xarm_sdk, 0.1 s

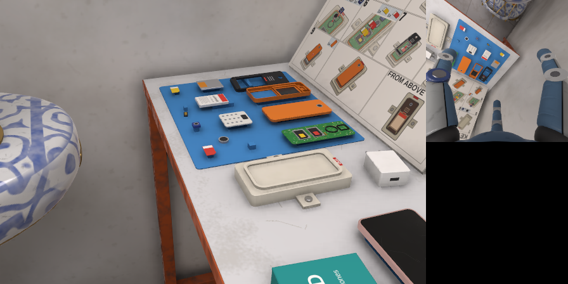R 387 119 287, 0 0 -100, 0 100 0, 142, tips 0 -82 147, 71 41 147, -71 41 147. Camera 228 -538 337, 30 80 -52, 93 -36 -1
arm.set_servo_cartesian([387.1, 118.6, 287.5, -180.0, 0.0, -180.0])
arm.set_gripper_position(850)
arm.move_thumb(0.0, -81.8, 146.7)
arm.move_index(70.7, 40.8, 146.8)
arm.move_middle(-70.7, 40.8, 146.8)

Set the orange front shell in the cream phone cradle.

arm.set_servo_cartesian([388.0, 119.1, 285.3, -180.0, 0.0, -180.0])
